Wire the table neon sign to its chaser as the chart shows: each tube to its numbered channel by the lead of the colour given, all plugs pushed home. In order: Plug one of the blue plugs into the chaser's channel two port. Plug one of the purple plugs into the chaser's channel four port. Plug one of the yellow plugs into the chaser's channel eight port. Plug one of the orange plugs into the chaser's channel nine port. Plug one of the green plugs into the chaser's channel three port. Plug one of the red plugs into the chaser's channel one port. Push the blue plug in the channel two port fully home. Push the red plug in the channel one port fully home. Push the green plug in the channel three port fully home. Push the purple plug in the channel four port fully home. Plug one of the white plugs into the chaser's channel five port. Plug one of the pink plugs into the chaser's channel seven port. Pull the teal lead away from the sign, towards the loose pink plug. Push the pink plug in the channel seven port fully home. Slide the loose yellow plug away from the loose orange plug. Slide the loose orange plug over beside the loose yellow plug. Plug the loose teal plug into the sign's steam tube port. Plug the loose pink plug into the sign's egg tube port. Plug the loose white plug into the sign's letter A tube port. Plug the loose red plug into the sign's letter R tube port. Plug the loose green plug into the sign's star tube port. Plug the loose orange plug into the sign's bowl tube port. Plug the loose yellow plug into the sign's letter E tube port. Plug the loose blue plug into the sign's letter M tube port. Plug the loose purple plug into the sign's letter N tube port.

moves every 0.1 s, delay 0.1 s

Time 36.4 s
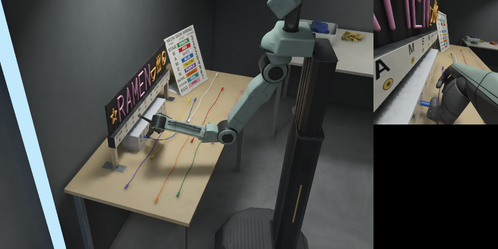C536 R455844706459588524546497589016t522532629i523581631m508553589r487548579e552813663

R519503532500515501500
R519505534500516500500
R519505535500516500500
R519505535501516501500
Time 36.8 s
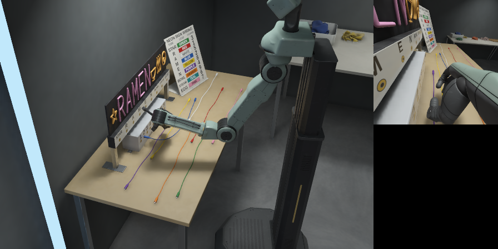C536 R464846721464587533565498576016t522532629i523581631m508553589r487548579e552813668

R519506535501516501500
R519506534501516501500
R519506535501517501500
R519506535500516501500
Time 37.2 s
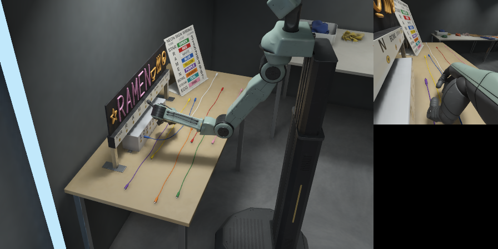C536 R473849737471586542582499558016t522532629i523581631m508553589r487548579e550812673

R516508532500514501500
R513511529501512500500
R508512523501509500500
R504513516500505500500
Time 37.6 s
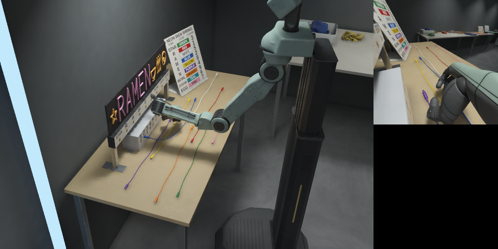C536 R480853751480586547592500540016t522532629i523581631m508553589r487548580e547808681

R501511509500502500500
R499508504
hold
hold
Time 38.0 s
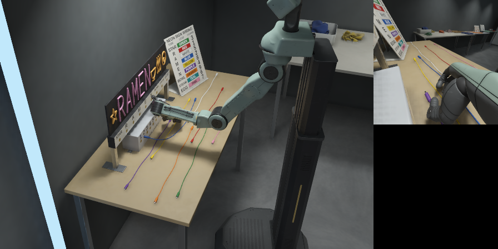C536 R480857755481586548593500537016t522532629i523581631m508553589r487548580e544806683

R500500500
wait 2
R499501502
R497504504
R496507507
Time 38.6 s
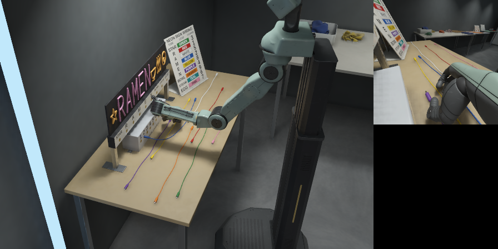C536 R480858756481586548593500537016t522532629i523581631m508553589r487548580e544806684

R496509510
R496511510
R497511507
R498509504
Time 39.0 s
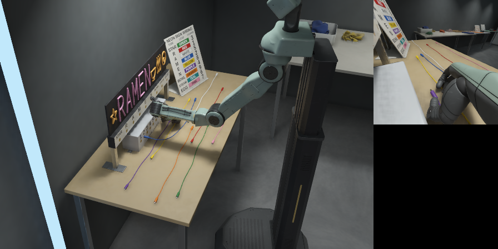C536 R478862760481586548593500537016t522532629i523581631m508553589r487548580e541803686

R500508501
R500506500
R500504500
hold
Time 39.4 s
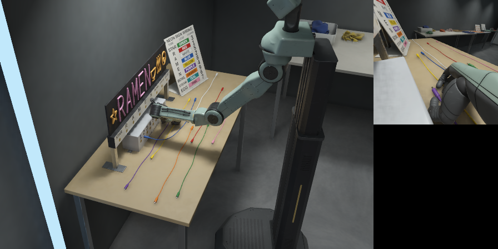C536 R477865760481586548593500537016t522532629i523581631m508553589r487548580e540802687

Rt500499500
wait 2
Rt500503500i500497500
Rt500504500i501495500
hold
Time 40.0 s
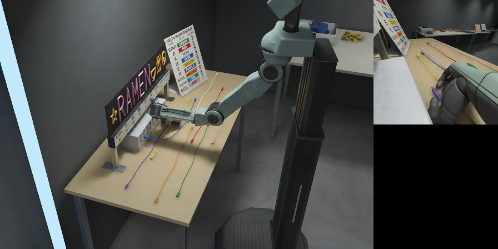C536 R478865760481586548593500537016t522532628i523581630m508553589r487548579e540802687

Rt500503500i501495500
Ri500495500
hold
Rt499503500i500495500
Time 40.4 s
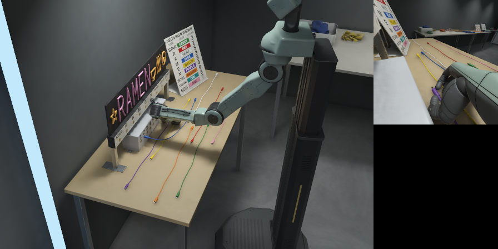C536 R477865760481586548593500537009t523536628i524575630m508553589r487548580e540802687

Ri500495500
Rt499503500
Rt500503500i501495500
Rt500498501i501495500
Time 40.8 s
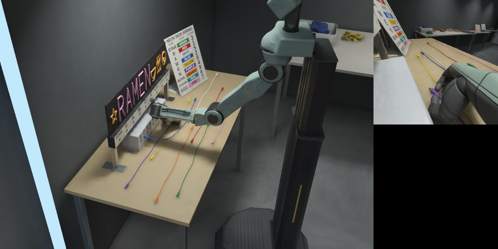C536 R477865760481586548593500537004t523538628i524570631m508553589r487548580e540802687

Rt500501500i501498499
Rt500504499i501496498m500500498r500501498
Rt500508497i501494496m500500496r500500496
hold
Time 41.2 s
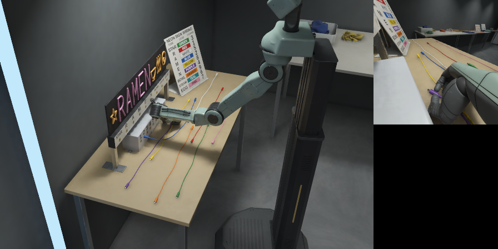C536 R477865760481586548593500537002t523539628i525567630m508553589r487548579e540802687

Rt500507498i500494497m500500496r500500496
Ri501494497m500500496r500500497
Rm500500496r500500497
Ri501493497m500500496r500500497
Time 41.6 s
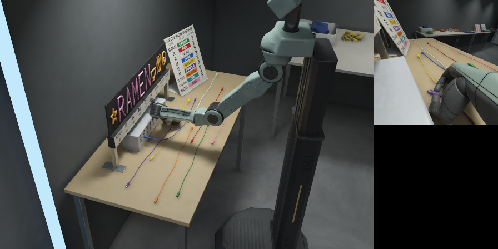C536 R477865760481586548593500537000t522541627i525566630m508553583r487549574e539802687

R500500500t501507498m500500496r500501497
R500498500r500501497
R500493499500499500500m500500497r500501497
R500485498500498500500t501505498i501494497m500501497
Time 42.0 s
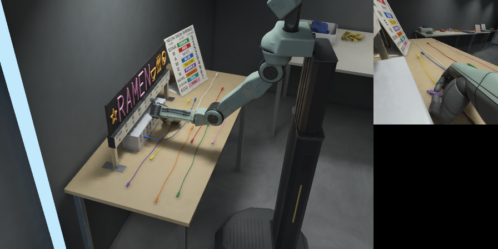C536 R477865760481586548593500537000t522542628i525566631m508553578r487549570e540802687

R500480495500495500500t501503499i501496498m500501498r499502499
R499478490500491499500m500501500
R498479484500488499500t501504499i501495498m500500501
R496483479499486499500t501505498i501494497
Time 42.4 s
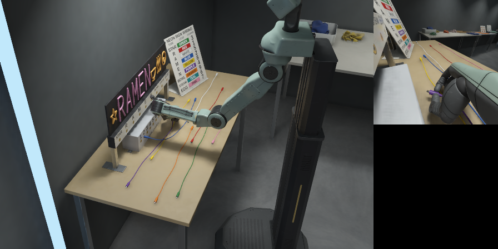C536 R477857758478586546590500544000t522542628i525566631m508554576r486551568e544806684

R496489474499485499500t501506498r500500499
R496493471500484499500t501507497i501493496m500500499
R495495469500484498500t501508497i501492496
R495495469500485498500
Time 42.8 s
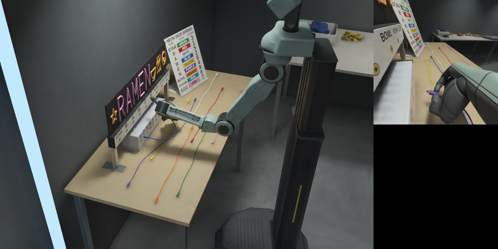C536 R475851746469587539577499564000t522542628i525566631m508554577r486551568e553813677

R495495469500485499500
R495495470499485499500
R494495470499484499500t501507497i501493496
R494495470500484499500t501506497i501494496
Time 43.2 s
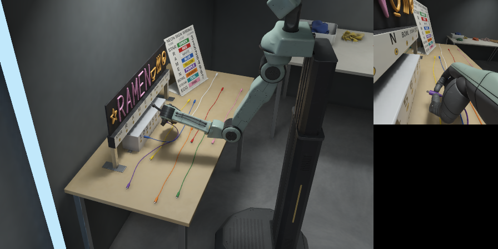C536 R473849732464588530560498580000t522542629i525566631m508554576r486551567e561817671

R494497473500486499500t501505498i501494497
R491501479500489499500i501495497
R488506487500492499500t501504499i501496498
R487511496499495500500t501503499m500500501r500500501
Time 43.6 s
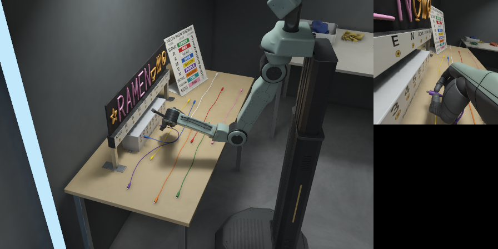C536 R469848720460589522542496591000t522542629i525566631m508554576r486551567e566819668

R488512500m500500502
R492509502t501504498r500500502
R496505501500500500500
hold
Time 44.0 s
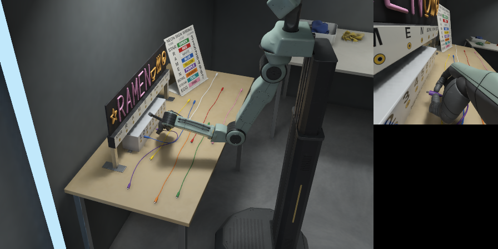C536 R464852719459589520538497592000t522541629i525566631m508554577r486551569e564818668

Rr500499500
Rm500499501r500499500
hold
R500500501
hold
R500500501
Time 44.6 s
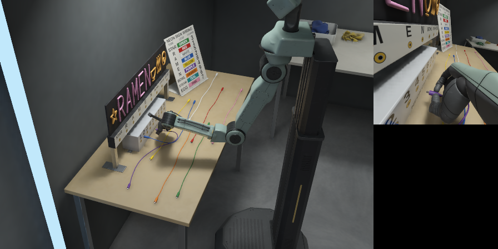C536 R464853719459589520538497592000t522541629i525566631m508553579r486550569e564818668

R500499501
hold
hold
hold
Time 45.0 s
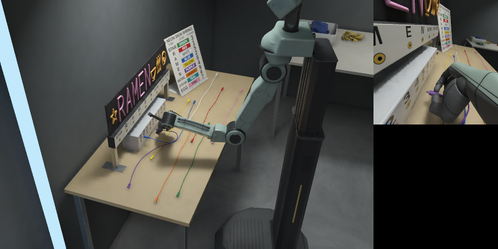C536 R464853720459589520538497592000t522541629i525566631m508553579r486550569e564818668

R498500501
R495500501501501501500
R491500502501501502500
R489500503501501502500
R490500503501501502500
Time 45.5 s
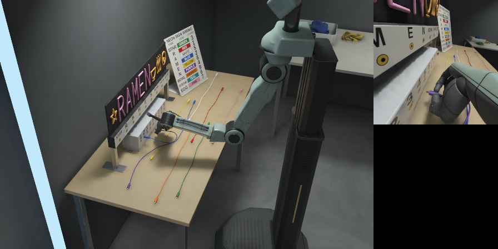C536 R462853720458588521539497592000t522541629i525566631m508553579r486550569e562818668

R491500502501501502500
R493499501
R495499501
R497500501
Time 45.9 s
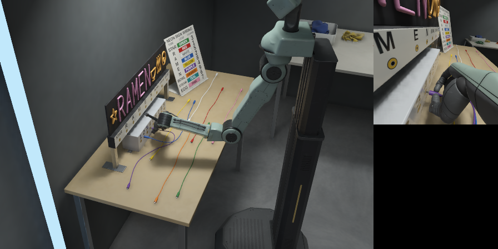C536 R458853722456587523540496591000t522541629i525566631m508553579r486550569e559816669

R498500501
hold
R499500501t502505498i501495497m500501499r500501499
Rt502506498i501494497m500501498
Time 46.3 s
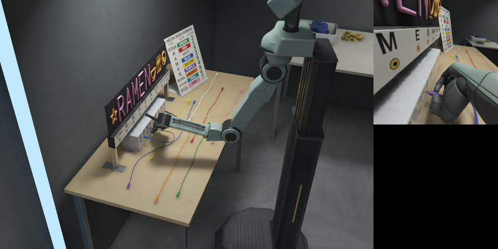C536 R457853722456587523540496592000t521541629i525566631m508553579r486550569e558816669

R499500501t502507497i501494496r500501498
Rt502510496i501491495r500500499
Rt503516492i503486491m500500501r500500501
R498500500t504520489i504482488m500500501r500500501
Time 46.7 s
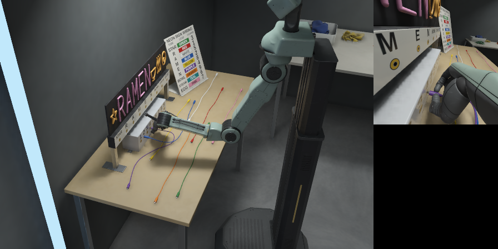C536 R457853722456587523540496592000t521542629i525566631m508554577r486551568e558816669

R496500501m500500499
R495500502t504520489i504481488r500500499
R493500503i504481487
R492500503
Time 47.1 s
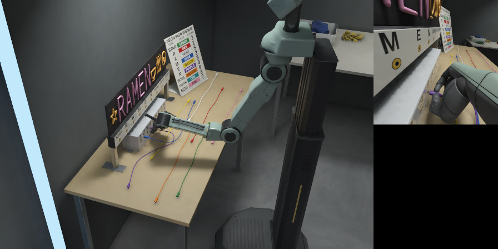C536 R456853722456587523540496592000t521542628i525566632m508554576r486551568e557816669

R491499503
R490499504
R491499503
R494499502
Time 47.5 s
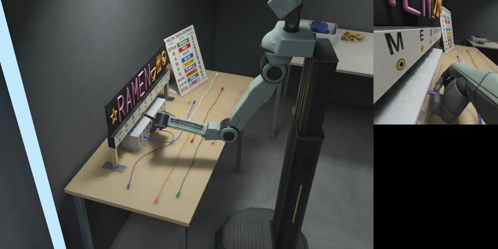C536 R454853722456587523540496592000t520542628i525566632m508554576r486551568e556815669

R496499501
R498499500
hold
hold
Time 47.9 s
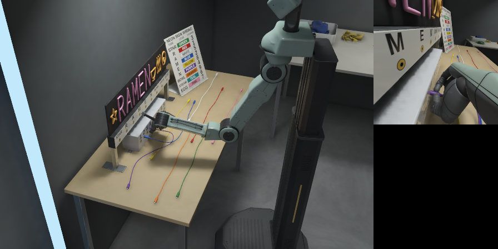C536 R454853722456587523540496591000t520543628i525566632m508554576r486551568e556815669

Rt504515493i503485491
R499500500t501505498i501494497
Rt500499500i501500500
Ri500501500
Rt500499500i500501500
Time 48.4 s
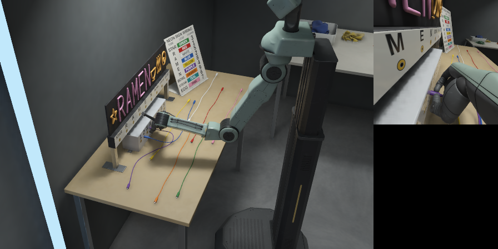C536 R454852722456587523540496591000t520542628i525566632m508554576r486551568e556815669

Rt501498500i500501500
Rt501496500i500503500
Rt501493500i499509499m500499504r500499503
Rt501493501i498512498m500499507r500498507
R500500501t501496501i499508499m500500507r501497508
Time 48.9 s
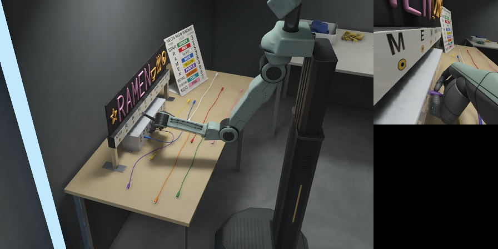C536 R454853722456587523540496592005t521538628i525571632m508554577r486551568e556815669

Rt501500500i499502500m500500507r500498507
R501500500t501502500m499500507r500499505
hold
R501498500i500499500
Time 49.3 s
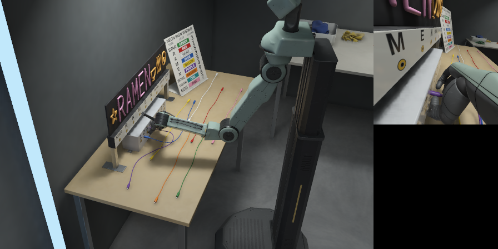C536 R454853723456587523540496592011t522535629i523578631m508553586r486548578e556815669

R500496500m500500501r500500501
R501493499
R503489498
R507487497500499500500
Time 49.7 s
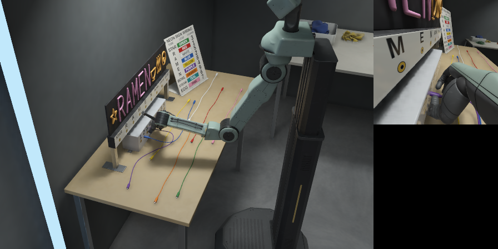C536 R455851722456587523540496592010t522536629i523577631m508552589r486548579e556815669

R510487494500498500500
R512489490500495499500
R511491487500491500500
R507495483500487500500
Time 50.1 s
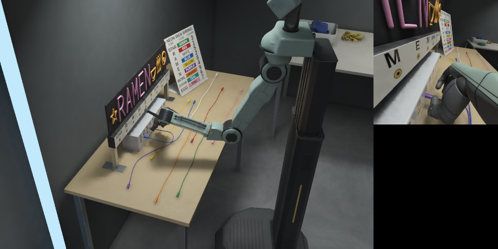C536 R459845720455587521536496593010t522536629i523577631m508552589r486548580e560817668

R503498482500485500500
R501500482500483500500
R500500482500483500500
R500500482500483500500
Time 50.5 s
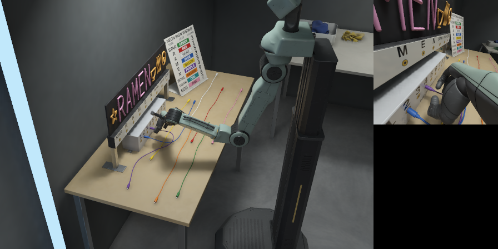C536 R460844711452587510514496599010t522536629i523577631m508552589r486548580e570820667

R501500482500483500500
R501500482500483501500
R500500482500483501500
R500500482499483500500
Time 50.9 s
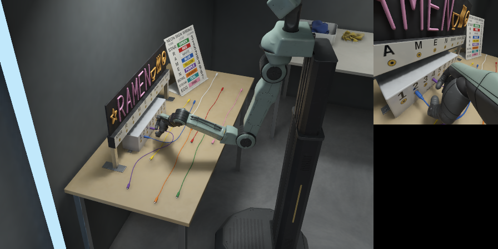C536 R461844703451587498488496599010t522536629i523577631m508552589r486548580e578822666

R500500482499483500500
R500500482500483500500
R500500482500483500500
R500501482499482501500
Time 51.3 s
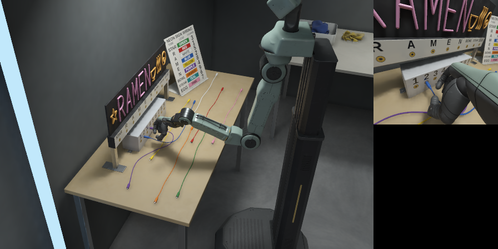C536 R461844694454587485463496593010t522536629i523577631m508552589r486548580e584823666

R499502483499482501500
R499505485500483500500
R499509487500483500500
R499514489499485500500
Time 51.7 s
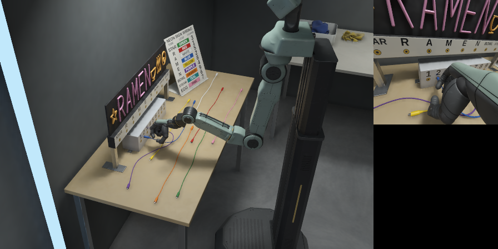C536 R461845686459587473439496579010t522536629i523577631m508552589r486548580e587824666

R498518491499487500500
R497519492500490500500
R497518493500494500500
R497514494500497500500
